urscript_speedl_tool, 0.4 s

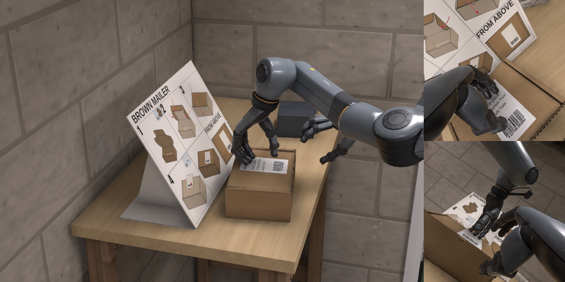R 242 660 1377, -77 63 2, -63 -77 3, 63, tips 16 7 124, 27 87 125, 6 87 124, -16 84 121. L 108 667 1363, 31 94 -12, 86 -33 -38, 47, tips 17 -15 123, 26 -78 125, 6 -78 125, -15 -78 121. Base. Camera 773, -1 42 91, 100 2 0

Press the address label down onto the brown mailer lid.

speedl(in_tool([-0.150, 0.063, -0.062, 0.04, 0.08, -0.02]), a=5) # right
rq_move(35) # right
set_thumb([0.000, -0.007, 0.000]) # right
set_index([0.001, 0.008, 0.000]) # right
set_middle([0.000, 0.009, 0.000]) # right
set_ring([-0.001, 0.012, 0.000]) # right
speedl(in_tool([-0.002, -0.006, 0.019, 0.00, 0.21, 0.00]), a=5) # left
rq_move(131) # left
set_thumb([0.000, 0.000, 0.000]) # left
set_index([0.000, 0.000, 0.000]) # left
set_middle([0.000, 0.000, 0.000]) # left
set_ring([0.000, 0.000, 0.000]) # left
set_base([0.000, 0.000, 0.000])
